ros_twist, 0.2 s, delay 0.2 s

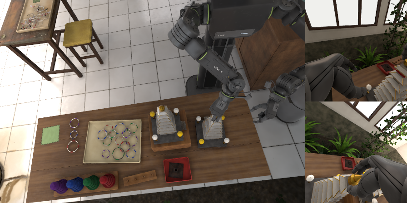R 553 -118 1126, -1 0 -100, 79 -62 0, 29, tips 13 18 104, 20 60 105, 5 60 105, -8 36 47, -18 35 43. L 557 46 1114, 2 -64 -77, -100 -3 0, 28, tips 12 -11 104, 12 -67 105, 5 -36 62, -8 -34 55, -18 -33 50. Base. Camera 892 -304 2073, -41 -13 -90, -1 99 -14

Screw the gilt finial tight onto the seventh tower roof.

right_twist: {linear: {x: -0.003, y: -0.008, z: -0.004}, angular: {x: -0.04, y: 0.02, z: 2.03}}
right_gripper: {position: 0.031}
right_thumb: {thumb_x: 0.000, thumb_y: 0.000, thumb_z: 0.000}
right_index: {index_x: 0.000, index_y: 0.000, index_z: 0.000}
right_middle: {middle_x: 0.000, middle_y: 0.000, middle_z: 0.000}
right_ring: {ring_x: 0.000, ring_y: -0.012, ring_z: 0.013}
right_little: {little_x: 0.000, little_y: 0.000, little_z: 0.000}
left_twist: {linear: {x: 0.002, y: -0.006, z: -0.001}, angular: {x: 0.00, y: 0.00, z: 0.00}}
left_gripper: {position: 0.028}
left_thumb: {thumb_x: 0.000, thumb_y: 0.000, thumb_z: 0.000}
left_index: {index_x: 0.000, index_y: 0.000, index_z: 0.000}
left_middle: {middle_x: 0.000, middle_y: 0.000, middle_z: 0.000}
left_ring: {ring_x: 0.000, ring_y: 0.000, ring_z: 0.000}
left_little: {little_x: 0.000, little_y: 0.000, little_z: 0.000}
cmd_vel: {linear: {x: 0.000, y: 0.000}, angular: {z: 0.00}}
